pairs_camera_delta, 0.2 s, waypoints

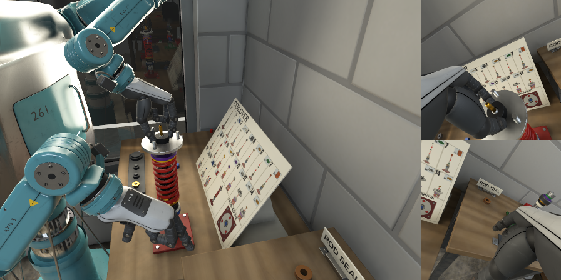R -94 183 492, 2 78 62, 99 8 -14, 72, tips 15 -12 123, 16 105 124, 6 44 74. L -110 -11 615, 10 92 38, -83 29 -47, 14, tips 15 -26 124, 15 -66 125, 7 -44 63. Base. Camera 1329, 0 -86 -51

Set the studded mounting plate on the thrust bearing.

R: position x=+0 y=+0 z=+0 grip=-1 thumb thumb_x=+0 thumb_y=+0 thumb_z=+0 index index_x=+0 index_y=+0 index_z=+0 middle middle_x=+0 middle_y=+0 middle_z=+0 | L: position x=+0 y=+7 z=+4 rotation rx=+0.0 ry=+0.1 rz=-0.1 grip=+1 thumb thumb_x=+0 thumb_y=+1 thumb_z=+0 index index_x=+0 index_y=-1 index_z=+0 middle middle_x=+0 middle_y=+0 middle_z=+0 | base forward=+0 left=+0 turn_left=+0.0
